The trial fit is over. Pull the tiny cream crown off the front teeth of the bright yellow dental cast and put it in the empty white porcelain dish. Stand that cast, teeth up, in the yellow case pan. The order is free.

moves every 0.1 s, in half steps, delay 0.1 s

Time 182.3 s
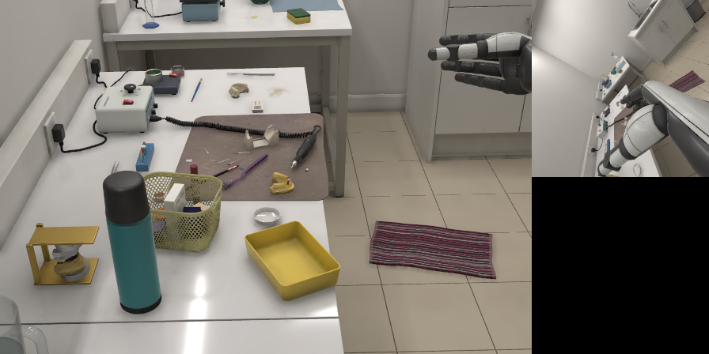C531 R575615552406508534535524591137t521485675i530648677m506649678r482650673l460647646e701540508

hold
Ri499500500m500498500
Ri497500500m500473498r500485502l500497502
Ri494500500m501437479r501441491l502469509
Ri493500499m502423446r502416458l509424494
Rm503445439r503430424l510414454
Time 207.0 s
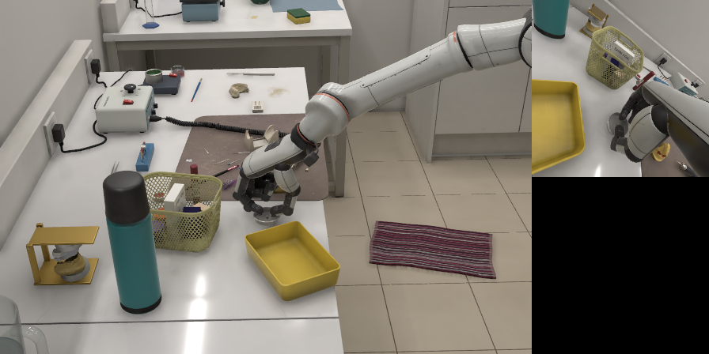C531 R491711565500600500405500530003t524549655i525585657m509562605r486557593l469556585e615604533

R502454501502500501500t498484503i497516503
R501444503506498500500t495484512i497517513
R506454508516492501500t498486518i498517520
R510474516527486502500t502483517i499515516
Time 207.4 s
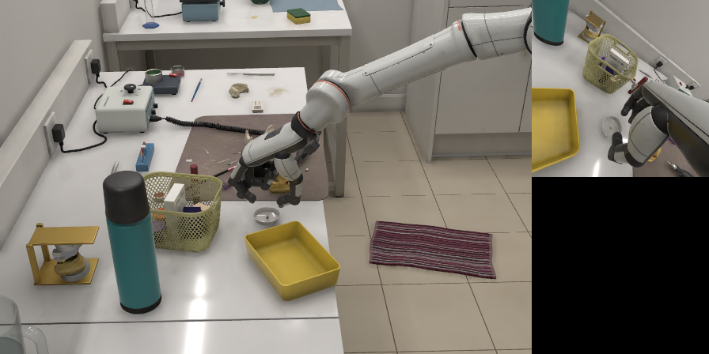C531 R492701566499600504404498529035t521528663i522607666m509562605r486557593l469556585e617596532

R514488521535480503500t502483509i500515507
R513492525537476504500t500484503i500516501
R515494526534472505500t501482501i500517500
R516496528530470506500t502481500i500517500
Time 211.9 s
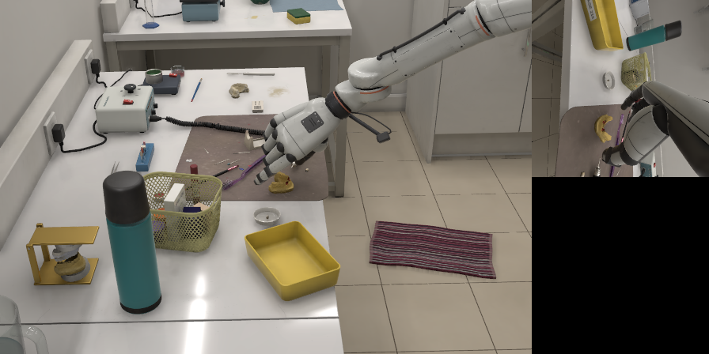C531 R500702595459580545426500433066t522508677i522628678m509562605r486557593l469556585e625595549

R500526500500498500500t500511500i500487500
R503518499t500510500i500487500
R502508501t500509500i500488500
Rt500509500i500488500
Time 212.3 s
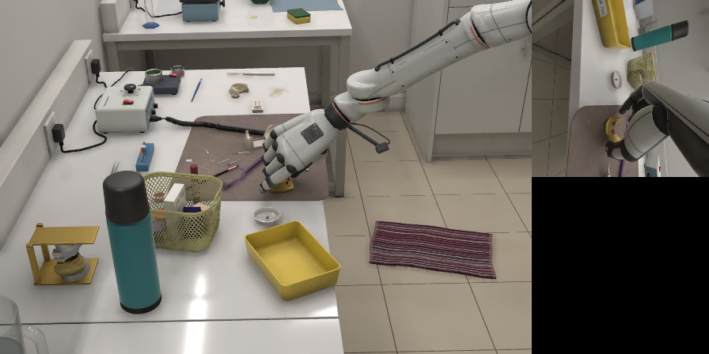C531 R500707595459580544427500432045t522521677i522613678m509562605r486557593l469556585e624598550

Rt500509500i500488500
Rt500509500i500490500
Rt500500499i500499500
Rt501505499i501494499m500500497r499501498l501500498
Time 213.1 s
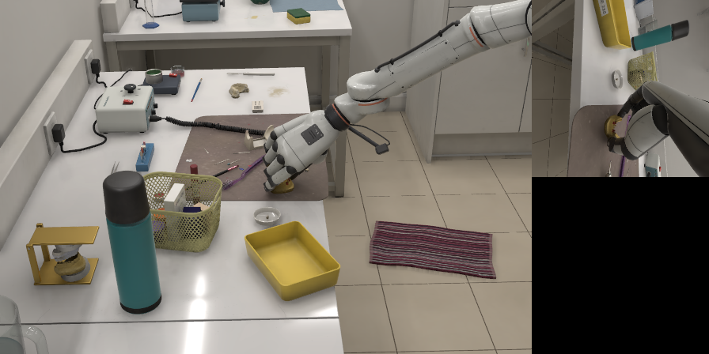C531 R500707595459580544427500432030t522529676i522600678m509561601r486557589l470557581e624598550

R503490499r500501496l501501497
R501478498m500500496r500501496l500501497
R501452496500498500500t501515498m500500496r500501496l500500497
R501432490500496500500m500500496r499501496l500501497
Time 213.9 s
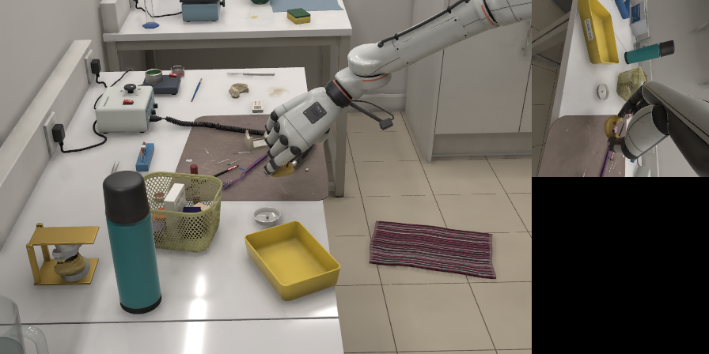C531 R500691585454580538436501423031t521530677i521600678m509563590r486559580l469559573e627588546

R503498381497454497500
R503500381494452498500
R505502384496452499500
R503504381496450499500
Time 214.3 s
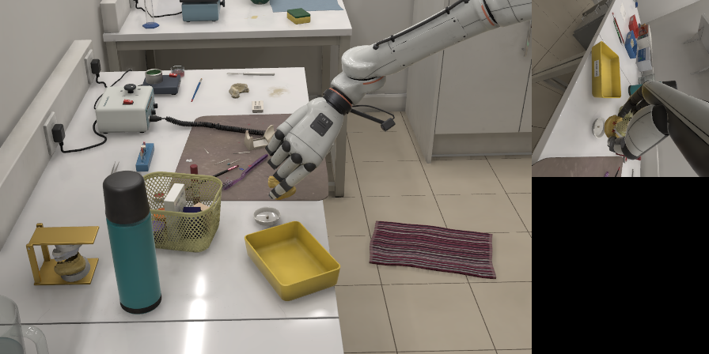C531 R500691559446582520466500406031t521530677i521600678m509564590r486560580l469560572e625587542

R501502380497448501500
R501504380497448501500
R501504387499450504500
R501504401499456504500
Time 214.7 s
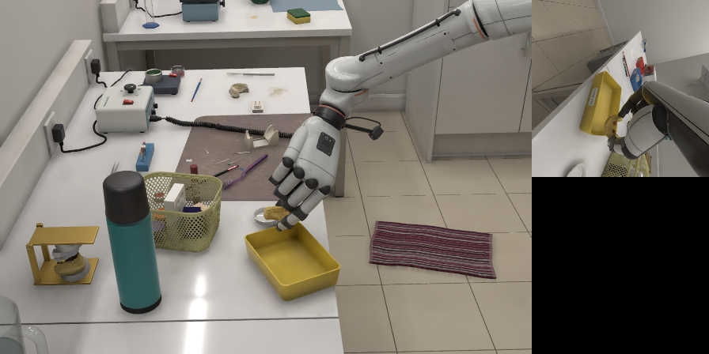C531 R500691533442581499503500400031t521530677i521600678m509564590r486560580l469560572e621591536

R502502429497468503500
R503500459497482503500
R503498484497492501500
R502500494
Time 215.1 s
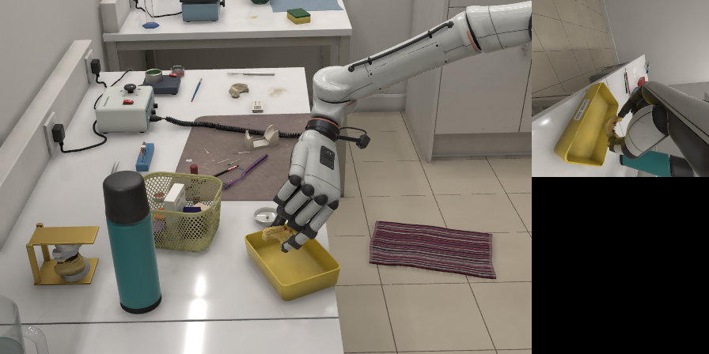C531 R500692519441580486523500403031t521530677i521600678m509564590r486560580l469560572e617596532

hold
hold
hold
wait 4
R502504501
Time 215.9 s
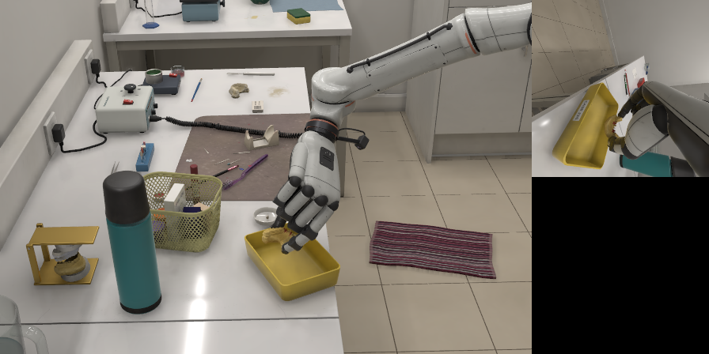C531 R500692519441580486523500403031t521530677i521600678m509564590r486560580l469560572e617597532

R503512499
R503528499
R503540499
R504548499
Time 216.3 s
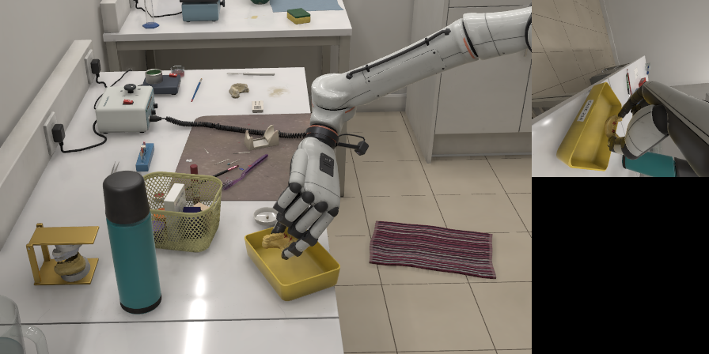C531 R500697519442580486523500403031t521530677i521600678m509564590r486560580l469560572e616599532

R503542499501498503500
R503532499
R503520499
R504512499
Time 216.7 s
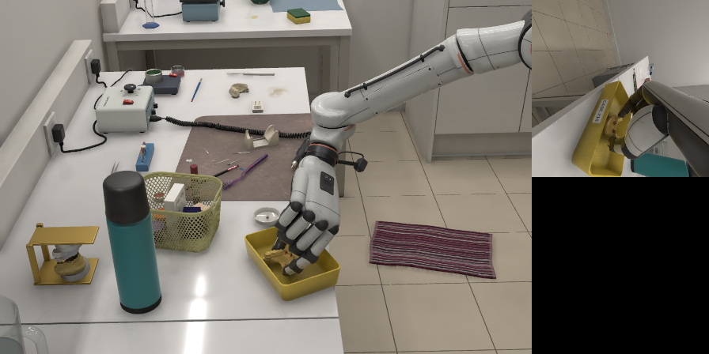C531 R500705519441579485524500403031t521530677i521600678m509564590r486560580l469560572e614604533

R503506499
hold
hold
hold
hold
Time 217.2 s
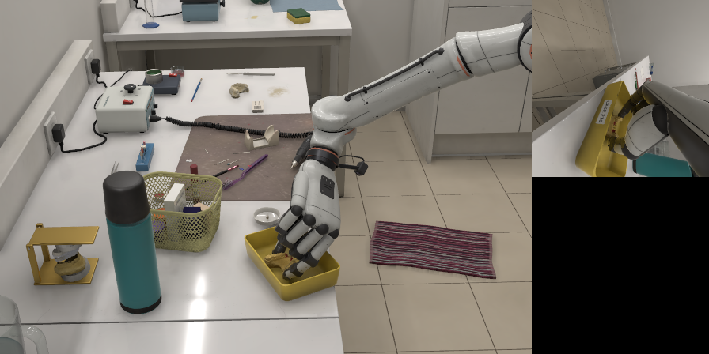C531 R500707518441579486524500403031t521530677i521600678m509564590r486560580l469560572e614605533

R502498501
hold
R504500501
hold
R502498501
hold
Rt501511498i502489498
Rt500504499i500496499
Rt500499500i500501500
Rt500499500i500501500
Rt500498500i500502500
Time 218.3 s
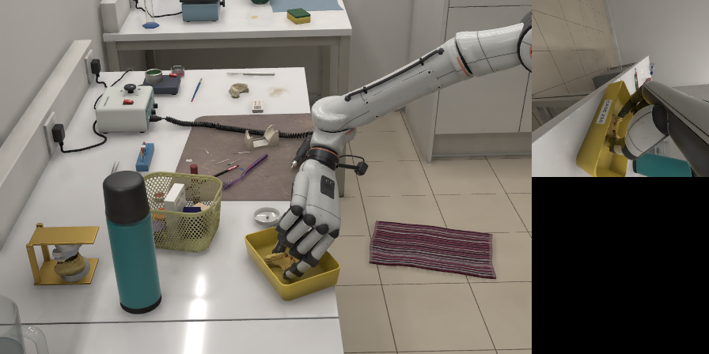C531 R501707519441579486524500403034t521528677i521602678m509564590r486560580l469560572e614605533

Rt500498500i500502500
Rt500495500i500506500m500499502r500499502l500499502
Rt500495500i500507500m500499508r500496504l500500504
Rt501496500m500499508r500498508l500498505
Rm500500509r500499506l501497508
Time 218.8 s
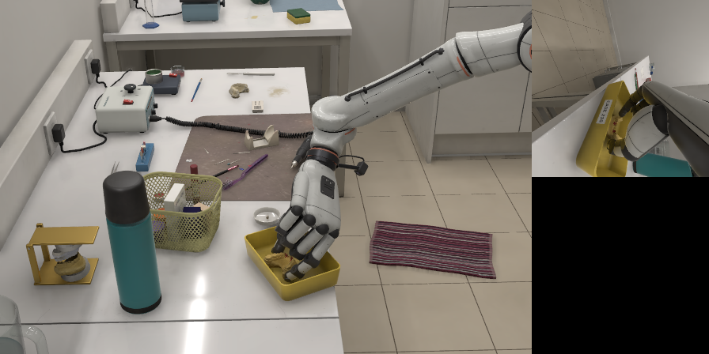C531 R501707519441579486524500403041t520524677i521608678m509563592r486558582l469559574e614605533

Rm500500508r500500505
Rm500499507r500500503l501499503
Rr500500503l501500502
Rr500500503l501500502
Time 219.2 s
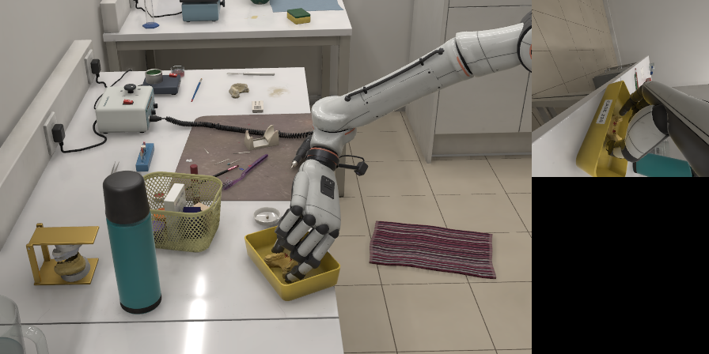C531 R501707519441579486524500403043t521522677i521610678m509562604r486557589l469556582e614605533

Rr500500503
Rr500500503l500499502
hold
R502490501
R502480501
R502456501
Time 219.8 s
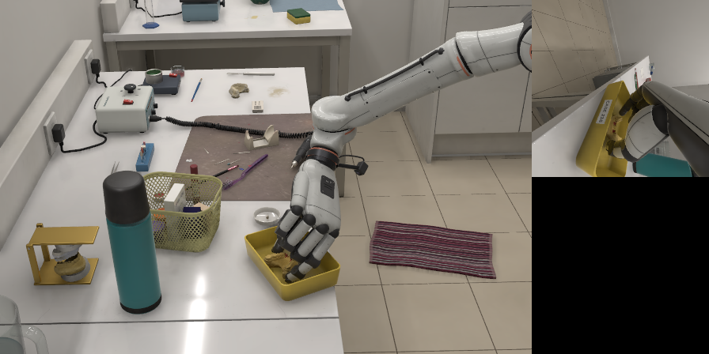C531 R501706519441579485524500403043t521522677i521610678m509561605r486557594l470555585e614605533

R503438499
R506428500
R515430499
R540432499
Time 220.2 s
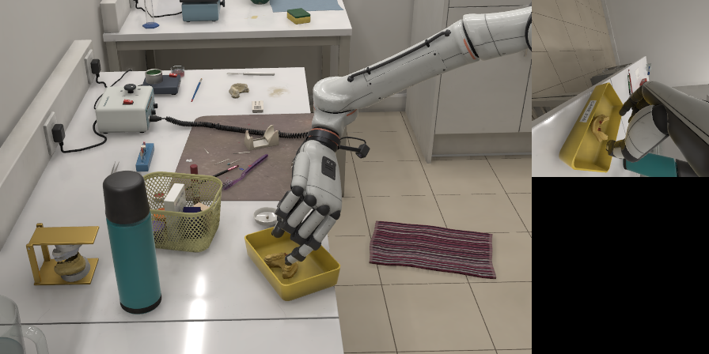C531 R501695519441579486524501403043t521522677i521610678m509561605r486557594l470555585e617597532

R569434495
R586436495
R586440495499500497500
R564458496
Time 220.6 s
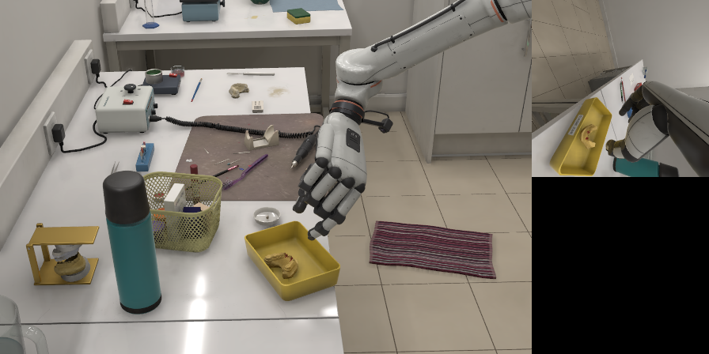C531 R514680518440579486524501403043t521522677i521610678m509561605r486557594l470555585e627578531

R537478497
R515492499
hold
hold
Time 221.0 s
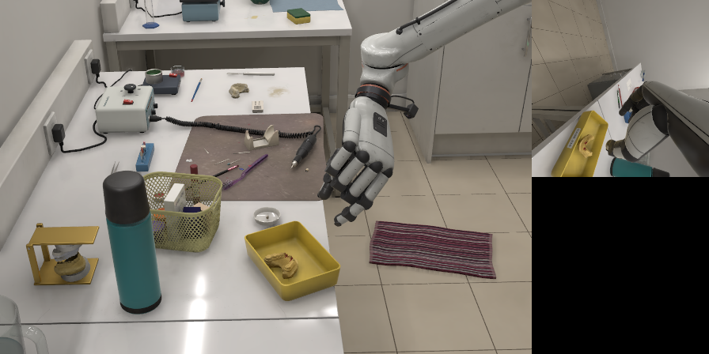C531 R523675517441579486524500403043t521522677i521610678m509561605r486557594l470555585e634569529

hold
hold
hold
hold
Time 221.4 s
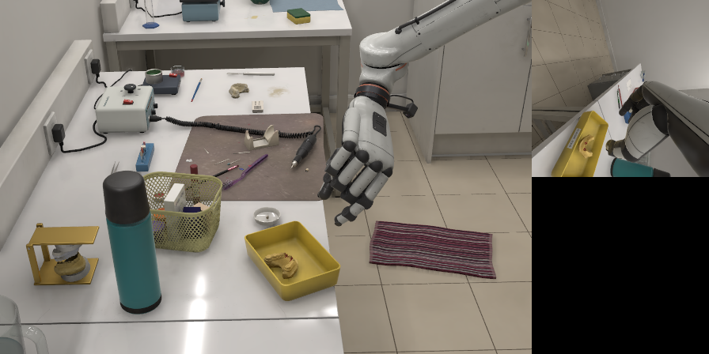C531 R523674517441580485524500403043t521522677i521610678m509561605r486557594l470555585e633569529

hold
hold
hold
hold
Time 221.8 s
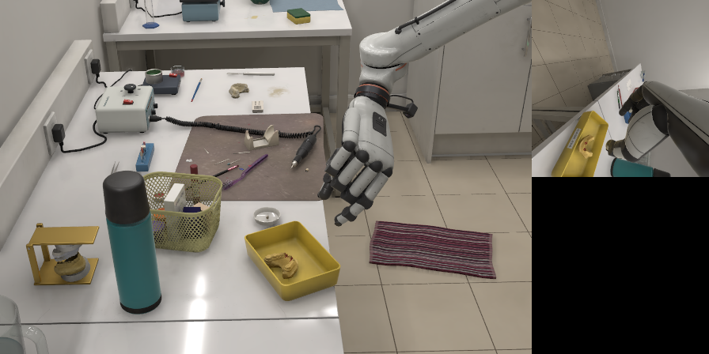C531 R523675517441580485524500403043t521522677i521610678m509561605r486557594l470555585e633569530

hold
hold
hold
hold
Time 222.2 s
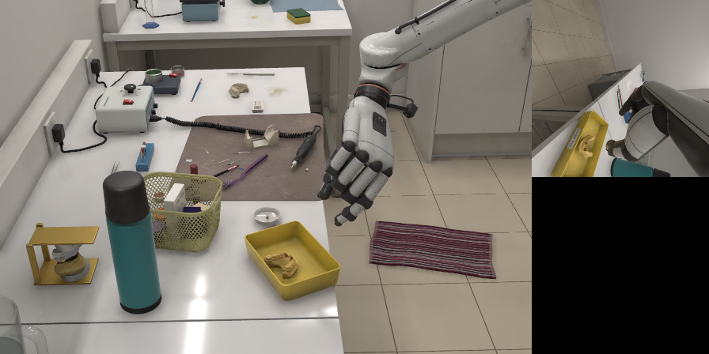C531 R523675517441580485524500403043t521522677i521610678m509561605r486557594l470555585e633569530

done
